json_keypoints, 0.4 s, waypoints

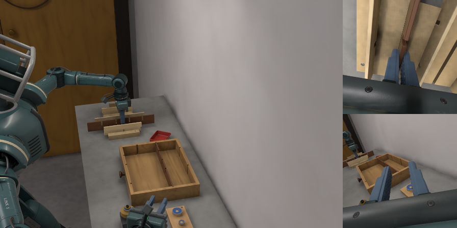R 542 -334 208, 42 91 0, 91 -42 0, 30. L 427 474 56, 0 1 -100, -15 99 1, 5. Base. Camera 477 -1400 1096, 9 87 -48, 99 -11 -1
{"right": {"points": [491.3, -442.8, 207.6, 519.2, -323.4, 207.9, 564.3, -344.4, 207.9]}, "left": {"points": [427.8, 473.6, 175.6, 425.5, 486.7, 55.7, 429.3, 461.8, 55.5]}, "base": [0.0, 0.0, 0.000]}

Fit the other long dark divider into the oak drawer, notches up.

{"right": {"points": [491.1, -443.0, 207.6, 519.1, -323.6, 208.0, 564.2, -344.6, 208.0]}, "left": {"points": [429.4, 459.7, 231.8, 427.7, 470.3, 111.8, 430.6, 450.3, 111.7]}, "base": [-0.1, 0.0, 0.000]}
